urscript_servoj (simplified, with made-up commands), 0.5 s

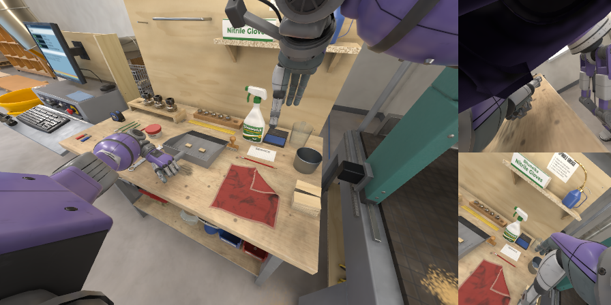R joints 129 12 -83 100 -104 96 -94, 456 71 1239, 0 0 -100, 100 0 0, 96, tips 15 -12 123, 21 106 124, 4 106 125, -13 107 122. L joints 53 51 -25 33 110 -112 -115, 371 412 896, -10 -44 -89, -4 90 -44, 0, tips 66 -95 79, 23 -49 62, 5 -45 68, -12 -48 70. Torso joints 496. Camera 124 36 1396, 67 32 -67, 43 -90 0
right: servoj([2.2508, 0.2085, -1.4538, 1.7375, -1.8163, 1.6712, -1.6389])
right: rq_move(0)
right: set_thumb([0.015, -0.012, 0.123])
right: set_index([0.021, 0.106, 0.124])
right: set_middle([0.004, 0.106, 0.125])
right: set_ring([-0.013, 0.107, 0.122])
left: servoj([0.9313, 0.8887, -0.4397, 0.5753, 1.9279, -1.9492, -2.0121])
left: rq_move(255)
left: set_thumb([0.066, -0.095, 0.079])
left: set_index([0.023, -0.049, 0.062])
left: set_middle([0.005, -0.045, 0.068])
left: set_ring([-0.012, -0.048, 0.070])
set_torso([0.496])

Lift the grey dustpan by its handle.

right: servoj([2.2507, 0.2099, -1.4536, 1.7393, -1.8162, 1.6713, -1.6383])
left: servoj([0.7679, 0.9861, -0.3140, 0.8484, 2.0500, -1.8483, -1.9167])
left: set_thumb([0.065, -0.096, 0.079])
left: set_index([0.023, -0.050, 0.060])
left: set_middle([0.005, -0.045, 0.064])
left: set_ring([-0.012, -0.048, 0.067])
